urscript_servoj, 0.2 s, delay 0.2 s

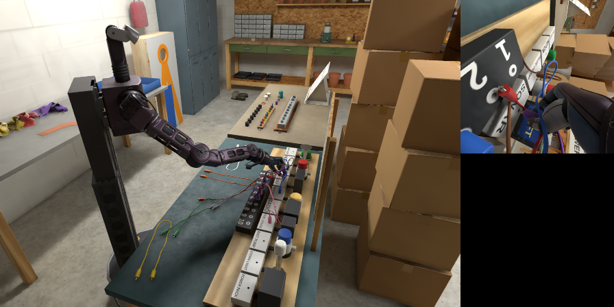R joints 43 26 -41 53 -3 -35 -9, 682 -312 77, 38 -69 -62, 87 50 -3, 2, tips 13 29 105, 13 50 105, 5 38 52, -9 35 47, -18 35 43. Torso joints 743. Base. Camera 67 -1269 838, 30 81 -50, 94 -35 -2
servoj([0.7510, 0.4525, -0.7146, 0.9333, -0.0505, -0.6170, -0.1516])
rq_move(249)
set_thumb([0.013, 0.029, 0.105])
set_index([0.013, 0.050, 0.105])
set_middle([0.005, 0.038, 0.052])
set_ring([-0.009, 0.035, 0.047])
set_little([-0.018, 0.035, 0.043])
set_torso([0.743])
set_base([0.000, 0.000, 0.0000])

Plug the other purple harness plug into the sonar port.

servoj([0.7578, 0.4345, -0.7171, 0.8830, -0.0592, -0.5901, -0.1499])
rq_move(255)
set_thumb([0.015, 0.047, 0.098])
set_index([0.016, 0.033, 0.099])
set_middle([0.005, 0.038, 0.053])
set_base([0.000, 0.000, 0.0002])
